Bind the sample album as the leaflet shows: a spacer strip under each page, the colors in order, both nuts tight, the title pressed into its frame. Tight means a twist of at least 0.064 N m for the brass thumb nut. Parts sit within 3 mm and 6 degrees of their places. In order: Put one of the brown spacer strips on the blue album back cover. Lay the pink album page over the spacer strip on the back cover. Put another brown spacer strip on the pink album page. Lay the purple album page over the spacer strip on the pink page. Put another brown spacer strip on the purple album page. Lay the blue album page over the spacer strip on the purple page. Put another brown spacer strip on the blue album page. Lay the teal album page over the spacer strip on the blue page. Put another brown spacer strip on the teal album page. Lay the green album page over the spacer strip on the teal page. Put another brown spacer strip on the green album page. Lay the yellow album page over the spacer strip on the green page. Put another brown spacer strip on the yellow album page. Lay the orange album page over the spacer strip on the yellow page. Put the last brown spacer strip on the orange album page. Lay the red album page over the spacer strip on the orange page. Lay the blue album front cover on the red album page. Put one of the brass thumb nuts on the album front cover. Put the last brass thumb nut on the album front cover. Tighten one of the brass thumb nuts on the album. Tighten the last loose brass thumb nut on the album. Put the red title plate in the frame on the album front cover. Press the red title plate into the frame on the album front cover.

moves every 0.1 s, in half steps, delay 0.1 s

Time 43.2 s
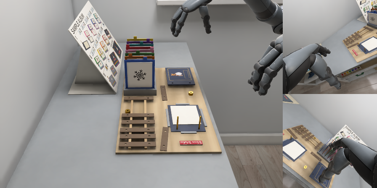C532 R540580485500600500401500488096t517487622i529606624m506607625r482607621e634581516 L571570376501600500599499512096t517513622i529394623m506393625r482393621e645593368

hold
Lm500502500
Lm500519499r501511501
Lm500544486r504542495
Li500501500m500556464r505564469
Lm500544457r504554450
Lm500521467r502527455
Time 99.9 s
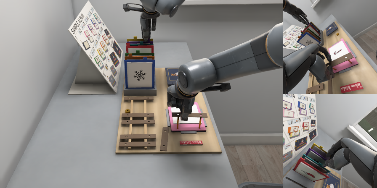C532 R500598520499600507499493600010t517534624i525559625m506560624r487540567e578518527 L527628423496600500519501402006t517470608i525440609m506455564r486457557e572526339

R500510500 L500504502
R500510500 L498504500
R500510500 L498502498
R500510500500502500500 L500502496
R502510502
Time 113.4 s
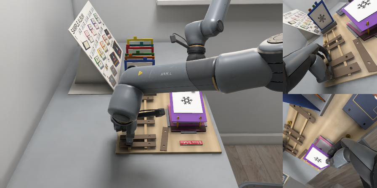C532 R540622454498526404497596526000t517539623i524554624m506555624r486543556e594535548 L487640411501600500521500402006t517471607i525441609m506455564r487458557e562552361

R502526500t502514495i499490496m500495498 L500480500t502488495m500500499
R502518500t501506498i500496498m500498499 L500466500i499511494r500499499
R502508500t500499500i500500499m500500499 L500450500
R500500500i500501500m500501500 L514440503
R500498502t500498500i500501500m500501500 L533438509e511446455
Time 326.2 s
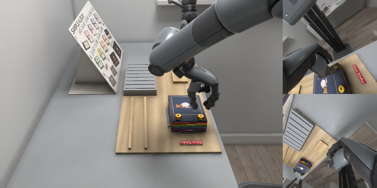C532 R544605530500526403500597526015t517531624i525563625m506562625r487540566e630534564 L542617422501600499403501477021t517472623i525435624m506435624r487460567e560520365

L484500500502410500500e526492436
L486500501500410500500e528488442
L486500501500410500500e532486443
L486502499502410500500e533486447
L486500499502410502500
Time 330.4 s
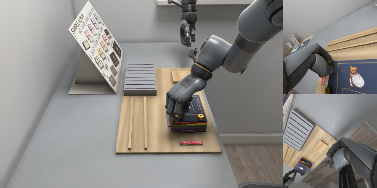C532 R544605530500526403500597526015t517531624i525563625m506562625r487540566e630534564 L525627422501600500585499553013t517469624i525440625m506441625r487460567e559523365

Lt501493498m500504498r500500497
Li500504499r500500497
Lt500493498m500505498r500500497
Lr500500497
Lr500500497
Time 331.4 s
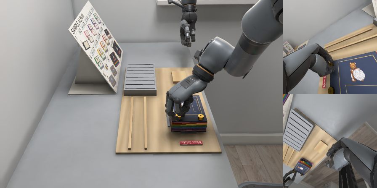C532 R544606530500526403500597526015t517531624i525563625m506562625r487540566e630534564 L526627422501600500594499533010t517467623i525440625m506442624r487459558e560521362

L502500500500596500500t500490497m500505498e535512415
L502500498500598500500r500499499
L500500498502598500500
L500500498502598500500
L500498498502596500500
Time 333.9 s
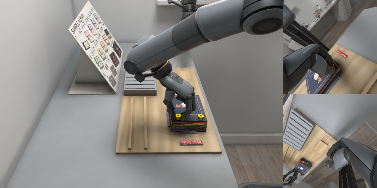C532 R544605530500526403500597526015t517531624i525563625m506562625r487540566e630534564 L526626422502600500405502531013t517470624i525440624m506441625r486458556e556533385

Lt500503499i500497500m500497500
hold
Lt500501500m500497500r500501502
Li500499500m500497500r500501505
Li500498500r500501505
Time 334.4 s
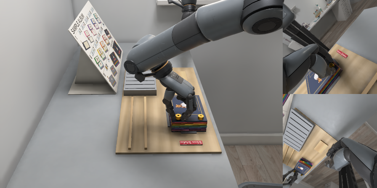C532 R544605530500526403500597526015t517531624i525563625m506562625r487540566e630534564 L526626422502600500405502530019t517472623i525436624m506436625r487458557e556533385

Lr500501505
Lr500501505
L500500500r500501505
hold
hold
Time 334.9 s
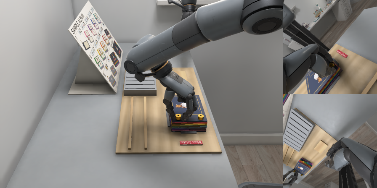C532 R544605530500526403500597526015t517531624i525563625m506562625r487540566e630534564 L526626422502600500405502530021t517472624i525435624m506435625r487460566e556533385

L500500500500480502500
L500500500498456502500
L500500498500432500500
L498500498502414500500
L498500498502406500500
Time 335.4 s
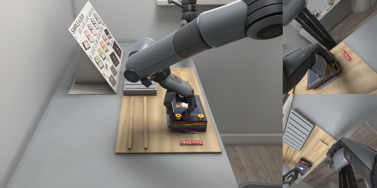C532 R544606530500526403500597526015t517531624i525563625m506562625r487540566e630534564 L525626422501600499400501493021t517472624i525435624m506435625r487460566e556534380

L500500500502402500500e512486419
L500500500502402500500
L502500500502402500500
L502498500502402500500
L500496500502402500500
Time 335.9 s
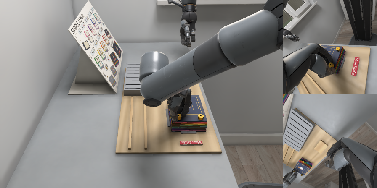C532 R544606530500526403500597526015t517531624i525563625m506562625r487540566e630534564 L526627422501600499444500417021t517472624i525435624m506435625r487460566e560531359

L500498500502402500500
L502500500502402502500
L502498502502402502500
L502498502502402502500
L500498502502402502500
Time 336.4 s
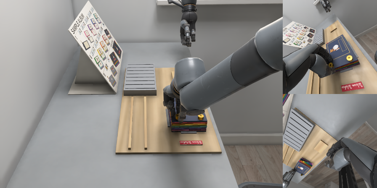C532 R544605530500526403500597526015t517531624i525563625m506562625r487540566e630534564 L526627422502600500532499405021t517472624i525435624m506435625r487460566e568523344

L500498502502402502500e490446539
L498498502500404502500e489476533
L500502498498402502500t499500500e489516513
L502502498498402500500e488556497
L502502496498402500500
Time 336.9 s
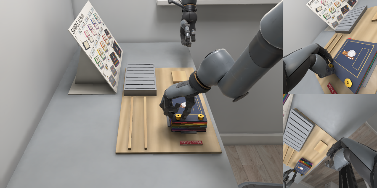C532 R544605530500526403500597526015t517531624i525563625m506562625r487540566e630534564 L525627423501600501594499467022t517473624i525435624m506435625r487460566e567516350

L502502496498402500500
L502500500498406500500t500496500i500501501m500503500
L502498502498422500500t500494500i500503501m500505500
L502498502498444502500i500504500m500505500
L500500500498470502500t500494500i499506500m500505500
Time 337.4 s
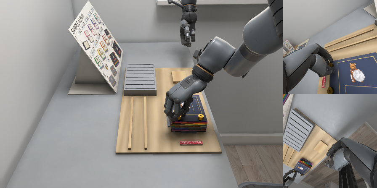C532 R544606530500526403500597526015t517531624i525563625m506562625r487540566e630534564 L526627422502600501589498546015t516469624i525436625m506438625r487460566e561527358

Lt501499500i499506500m500505500e495496512
Li499505500m500500499
L500500500t501495499i500502499m500501499
Lt501490497i500502498m500502498r500500499
Lt501487496i500503498m500505498r500500497
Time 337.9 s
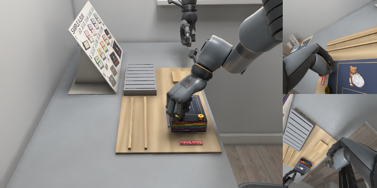C532 R544606530500526403501597526015t517531624i525563625m506562625r487540566e629534564 L526627422501600500585499553012t517468624i525440625m506440624r487460566e560528361

L500500500500504500500t501490497m500504499
L500500500500520500500r500500497
L500500500498542500500i500505499r500500497
L500500500500568500500r500500497
L500500500500586500500r500500497e528476442
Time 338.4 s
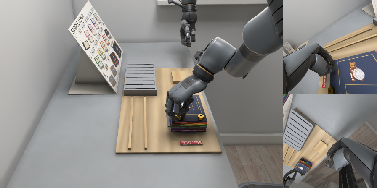C532 R544605530500526403500597526015t517531624i525563625m506562625r487540566e629534564 L526627423501600499594499533010t517466624i525440625m506440625r487460562e561527359

L500500498500596500500t500491498r500500497
L500498498500598500500t500490497m500504498e534476445
L500498500500598498500t500489497i500506498m500505498r500499498
L500500500500598498500t501488497r500499498
L500500500502598498500
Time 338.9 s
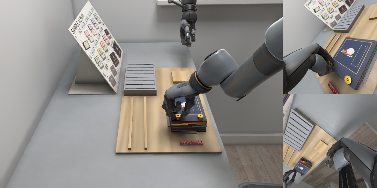C532 R544605530500526403500597526015t517531624i525563625m506562625r487540566e630534564 L526627422501600499585498448009t516467624i525440625m506441624r487459558e568521345

L500498498502598498500r500499499
L500498500502598498500
L500500500500598498500e478500534
L500498502500598498500
L500498502500598498500e472532541
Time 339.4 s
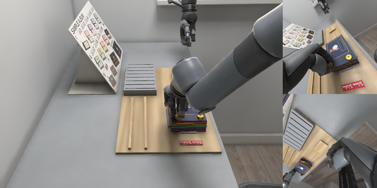C532 R544605530500526403500597526015t517531624i525563625m506562625r487540566e630534564 L526627422501600500510500401009t516466624i525440625m506441625r487458557e567518348

L500498502500596498500e471544545
L500500500498596498500
L500500500498598500500
L502498502500598500500e475536574
L502500502500598498500
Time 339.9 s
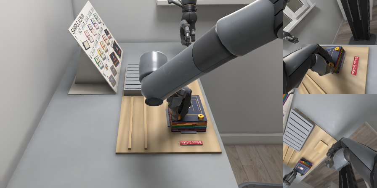C532 R544606530500526403501597526015t517531624i525563625m506562625r487540566e630534564 L525627422501600500427500431009t516466624i525440625m506441625r487458557e560527362

L502500502498596498500
L502498502498596500500
L502498502498592502500t501491498i500505499m500503499r500499500
Re500500502 L502498502498576500500t500497499i500502499m500501499e499508546
L502498500498552500500t500501500i500499500m500499500r500501500
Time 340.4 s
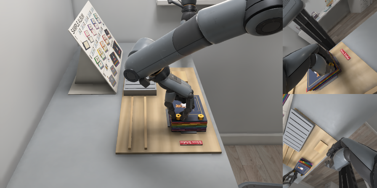C532 R544606530500526403501597526015t517531624i525563625m506562625r487540566e630534564 L525626422501600500401501512010t516467624i525440625m506441625r486458557e556533381

L502500500500510500500t500501500i500499500m500499500r500501500
L502500500500468500500t500501500i500498500m500498500
L502500500500434500500t500502500i500497500m500497500
L502500500500412500500t500505499i501494500m500495500r500500501
L500502500500404500500i500496500r500501505
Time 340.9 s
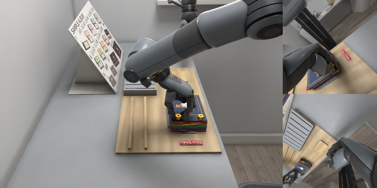C532 R544605530500526403500597526015t517531624i525563625m506562625r487540566e630534564 L525626422501600499400501493016t516470624i525437625m506438625r487458557e556534380

L500500500502402500500t501502499i500498500
L500500500502402502500r500501506
L500498500502402502500r500500505
L500498500502400500500t500499500r500500504
L500498500502400500500r500500503e533470429
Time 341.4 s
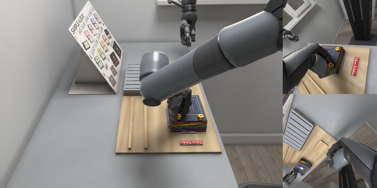C532 R544605530500526403500597526015t517531624i525563625m506562625r487540566e630534564 L525627422501600499444500417022t517473623i525434625m506435625r487460565e561532358

L502498502502402500500
L502498502502402500500
L502500500502400502500
L500498502502402502500
L500498504502402502500
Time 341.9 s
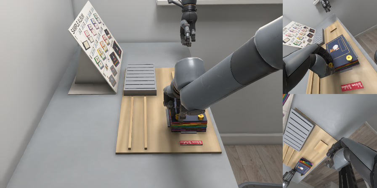C532 R544605530500526403500597526015t517531624i525563625m506562625r487540566e630534564 L526627422502600499532499405021t517472623i525434625m506435625r487460567e568523344

L500498504502402502500e490448537
L498498502502402502500e489478529
L500502498498402502500e489520509
L502502496498400500500e488552499
L503502494498400500500
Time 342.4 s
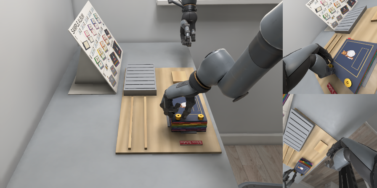C532 R544605530500526403500597526015t517531624i525563625m506562625r487540566e630534564 L526627423502600501594499466021t517472624i525434625m506435625r487460567e567516350

L502502496498402500500
L502500500496406502500t500497500i500503500m500503500
L502500502496422502500t500495500i499506500m500505500e474520558
L502500500498444500500m500505500
L500498498498468500500t500496500i499506500m500506500
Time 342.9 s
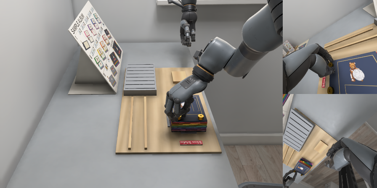C532 R544605530500526403500597526015t517531624i525563625m506562625r487540566e630534564 L526627423501600500589499545015t517469624i525438625m506438625r487460567e561526359

L502500498t500498500i499506500m500501500
Lt500497499i500503499m500501499
Lt501493498i500504498m500502498r500500498
Lt501490496i500505497m500505497r500500497
Lt501491497
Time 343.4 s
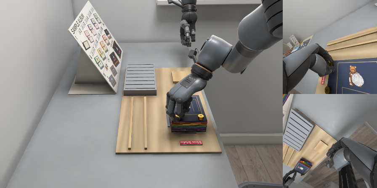C532 R544606530500526403501597526015t517531624i525563625m506562625r487540566e630534564 L526627422502600500585499553011t517467623i525440625m506440624r487460566e559527362

L500498498500504500500t501491497i499507498r500500497
L500498498500520500500m500505499r500500497
L500498498500542500500
L500498500502568500500t500491498m500504499r500500497e518476458
L500498500502588500500
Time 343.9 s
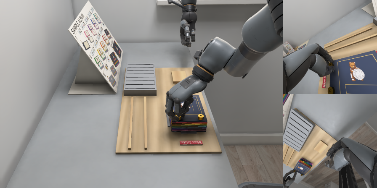C532 R544606530500526403500597526015t517531624i525563625m506562625r487540566e630534564 L526627422502600499594499533009t517467623i525441625m506441625r487460561e561526359

L500498500500596500500
L500500498500598500500i500505498r500499497e537496433
L500498498502598500500
L500498498502598500500
L498498498502600500500
